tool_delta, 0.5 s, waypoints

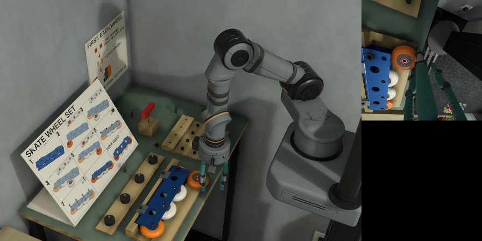R 120 1267 1131, 1 100 1, 82 -1 57, 56. Base. Camera 1304, 1 66 75, 100 -1 0

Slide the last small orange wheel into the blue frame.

R535479500500500500500
